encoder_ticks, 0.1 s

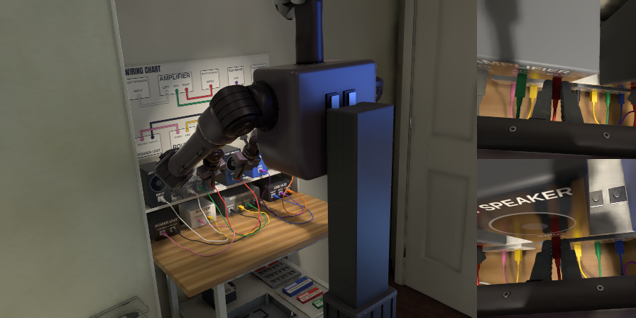R joints 22 8 -9 84 -39 -63 54, 643 -132 1031, 54 19 -82, 1 -98 -22, 10. L joints 50 17 -60 74 -44 -48 105, 643 -1 1030, 55 -19 -81, -1 -98 22, 10. Torso joints 915. Base. Camera -714 736 1565, 81 -52 -27, -56 -82 -7
2295,2140,1941,3002,1606,1330,2660,10,2621,2239,1368,2886,1548,1502,3246,10,915,0,0,2048

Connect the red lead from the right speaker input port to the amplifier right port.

2293,2141,1941,3005,1607,1332,2660,21,2619,2244,1364,2895,1557,1500,3243,21,915,0,0,2048
